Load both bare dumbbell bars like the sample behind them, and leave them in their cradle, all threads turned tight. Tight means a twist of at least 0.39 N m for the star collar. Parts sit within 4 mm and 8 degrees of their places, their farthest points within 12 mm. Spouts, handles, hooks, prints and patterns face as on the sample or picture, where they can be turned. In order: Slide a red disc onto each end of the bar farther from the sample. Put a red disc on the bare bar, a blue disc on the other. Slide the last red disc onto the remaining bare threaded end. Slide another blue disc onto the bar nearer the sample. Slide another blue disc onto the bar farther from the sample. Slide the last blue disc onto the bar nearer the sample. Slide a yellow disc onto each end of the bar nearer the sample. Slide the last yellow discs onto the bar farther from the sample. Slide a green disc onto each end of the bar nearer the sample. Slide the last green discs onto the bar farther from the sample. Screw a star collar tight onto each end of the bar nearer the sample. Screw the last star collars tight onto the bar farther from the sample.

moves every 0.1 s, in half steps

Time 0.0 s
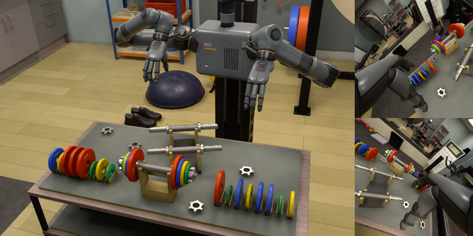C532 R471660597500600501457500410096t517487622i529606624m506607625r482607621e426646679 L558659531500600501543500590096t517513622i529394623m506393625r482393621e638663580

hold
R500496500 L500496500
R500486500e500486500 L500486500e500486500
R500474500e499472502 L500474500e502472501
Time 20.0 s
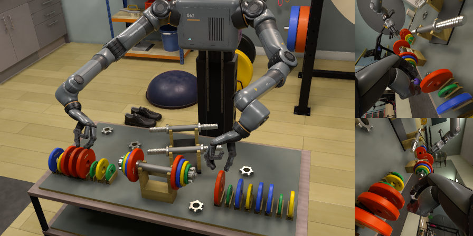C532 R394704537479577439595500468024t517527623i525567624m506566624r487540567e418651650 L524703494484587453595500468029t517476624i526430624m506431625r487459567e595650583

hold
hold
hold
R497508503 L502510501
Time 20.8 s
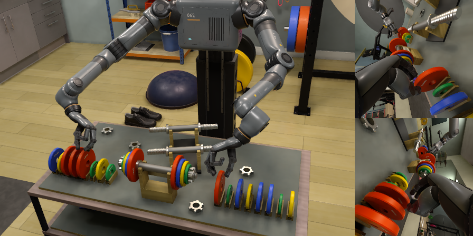C532 R393708539480577439595500468024t517526623i525567624m506566624r487540566e419652649 L524710493484587453595500468029t517476624i526430624m506431625r487459567e592652583

R500526500 L501524503
R499524502 L502512501
R499520502
hold
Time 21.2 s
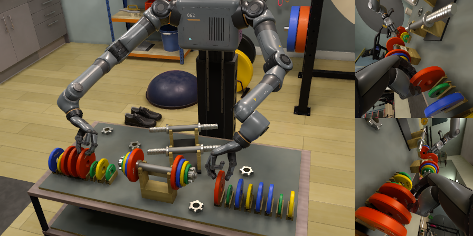C532 R393713539479576439595500468023t516527623i525567624m506566624r487540566e421653647 L524713494484587453595500468029t517476624i526430624m506431625r487459567e591653584

R497506501
hold
Rt500498501
hold
Rt501497501
L498500499
Rt501496501 L496500499
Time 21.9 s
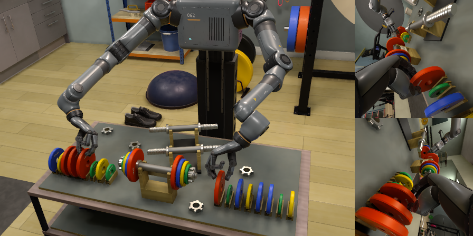C532 R393714539479577439595500468022t516528624i525567624m506566624r487540566e421653647 L524713494484587453595500468029t517476624i526430624m506431625r487459567e591653584

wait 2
R497502501
hold
R496504500t501506499i500496500m500496500 Lt500495500i500504500m500505500
Rt501507499 L500502500
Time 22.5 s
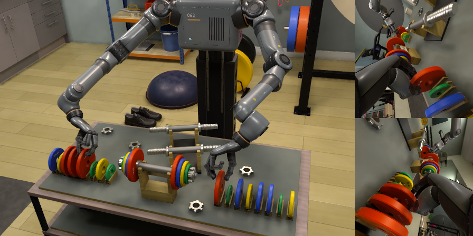C532 R393714539479577439595500468021t517529624i525566624m506566624r487540566e421653647 L524713493484587453595500468027t517475624i526431624m506432625r487459567e591653584

R495504502t500506500i500496500m500496500 L500504500t500495500i500504500m500505500
Rt500503500i500496500m500496500 Lt500495500i500504500m500505500
Rt500499500i500499500m500500501 Lt500496500i500504500m500505500
Rt502513495i500494498m500494497r500500499 Lt500496500i500504500m500505500
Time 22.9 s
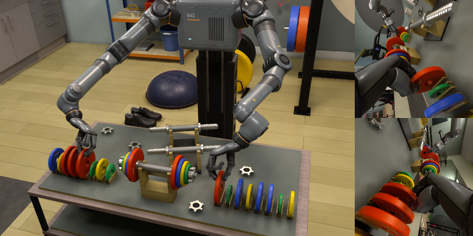C532 R393714539479577439595500468013t517533624i525562625m506562625r487540566e421653647 L524714493484587453595500468015t517469624i525437624m506438625r487459567e590653584

Rt504528488i499487495m500487494r500500497 Lt500495500i500504500m500500499
Rt505537481i498481492m500482490 Lt500500499i500504500
Rt505535482r500500497 Lt500498499i500501500m500502499
Ri498481492m500481490r500500497 Lt501485495i500506498m500510497r500500498
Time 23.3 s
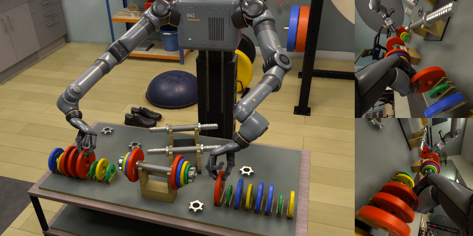C532 R393714539479577439595500468008t516537622i525561624m506562624r487540563e421653647 L524714493484587453595500468013t517468624i525439625m506438624r487459567e591653584

Rm500481491r500500497 Lt503470489i499513495m500515494r500500497
Rr500500497 Lt506461480i498519492m500520490r500500497
Lt506463481m500519490r500500497
Rr500501497 Lt505465483i499518493r500500497
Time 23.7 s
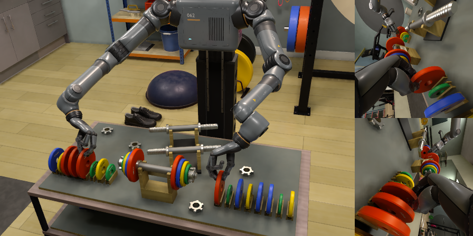C532 R393714539480577439595500468008t516537622i525561624m506561624r487540560e421653647 L524714493484587453595500468008t517465623i525440624m506440625r487459563e591653584

Lt505467484i499517493m500518491r500500497
Rt506533483i499482493m500482491 L501498503t505469486i499516494m500517492r500500497
Rr500501499 Lt504471487i499515494m500516492r500500497
Lt504473489i499514495m500515493
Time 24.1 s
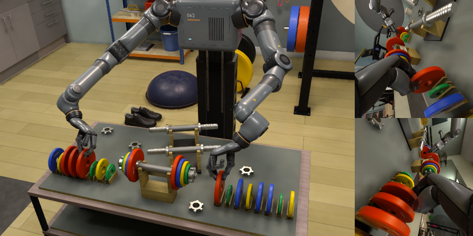C532 R393714539480577439595500468008t517537623i525561624m506561624r487541557e421653647 L524714494484587453595500468009t517465623i525440624m506440625r487459559e591653584

Rt505532484m500483491r500501499 Lt504474489i499513495m500514493r500499498
Lt504475490
R500496500 L502496501t504476491i499512496m500514494r500499499
R500488500e492492503 L502486501r500499499
R500472500 L501470503m500513494r500499499
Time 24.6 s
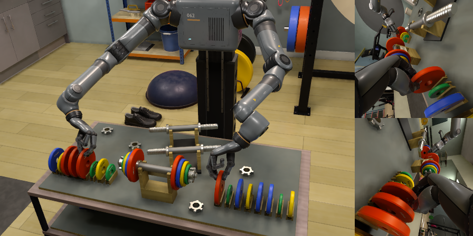C532 R393714539480577440595500468009t517537623i525562624m506561624r486542556e421653647 L524713494485587453595500468009t517465624i525440625m506440625r487458557e591653584

R503446503 L503444510t503477491
R512420513498498499500 L507422526502498501500t502478491i499511495m500512494
R533422542498494499500 L521430563508494501500t502479492i499510496
R559434569498488499500 L534464598515490499500t501480493m500511495e589506536
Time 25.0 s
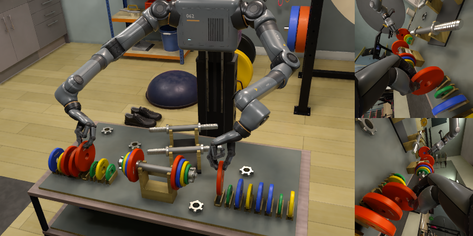C532 R395703541481577439595500470009t517537623i525562624m506561624r486542556e415651655 L526703499486589456596500470009t518465624i525439625m506440625r486457557e601652586

R575460578498486499500t504531485 L537490610518488498500t501479492i499512496e590506545
R583476570498484499500 L534494607518488498500t501478491i499513495m500512494e581502546
R585496564498484499500 L531494604518488498500e572500546
R584502561498484499500m500484492e493498559 L532494602518488498500e568494547
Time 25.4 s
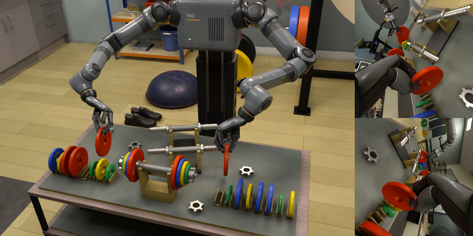C532 R412699556487577437598500480009t517537623i525562624m506561624r486542556e411651674 L534704522492594467598501480009t518465624i525439625m506441625r486457557e620653596

R585506564498484499500e495496554 L533494604518490498500e563488547
R585506564498484499500e499498549 L534492607518490498500e561484549
R585508564498484499500e500498545 L533494606520488499500e554482548
R584508561498484499500e500496540 L529494605520488499500e551478547
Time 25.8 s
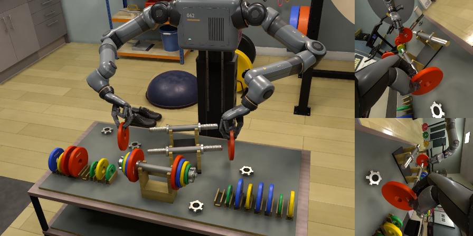C532 R431703569495577436600500492009t518537623i525562624m506561624r486542556e410651686 L541704545496598480599502489009t518465624i525439625m506441624r486457557e633650608

R579508558500486500500e500496534 L518494605520488497500e543478544
R571506550500486500500e503498527 L505494605520488497500e533482538
R554502538e502498518 L485494601518488498500e518492526
R535498522e501498509 L471492589516490497500t501476490e505506515
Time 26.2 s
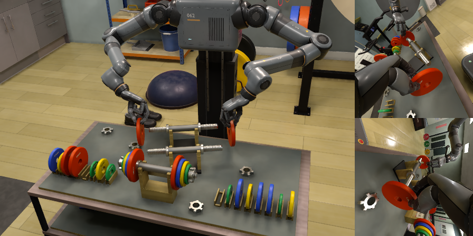C532 R446706578501577436600500501009t518537623i525562624m506561624r486542556e411650692 L543705567499600494600501498009t518466624i525439625m506441624r486457557e641647616

R520496510e499498502 L468492563513494499500e494514504
R511494504e501500498 L474492535i499513495e490514498
Re499500497 L484494515504498501500m500512494e493508495
Rt503530486 L492492505e494504493
